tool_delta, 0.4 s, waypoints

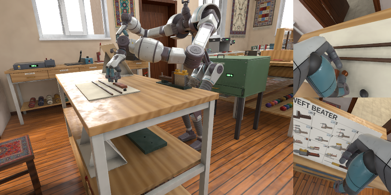R -209 -60 1673, 31 95 -3, -87 27 -41, 50, tips 21 23 153, 30 93 155, 6 93 155. L -207 188 1006, 1 100 1, 39 -1 92, 9, tips 24 -37 133, 27 -79 135, 9 -55 93. Camera 1034, -1 29 96, 100 4 0

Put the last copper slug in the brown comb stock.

R500500500500500500501t500499500 L501499518500500500501t500500500m500500500
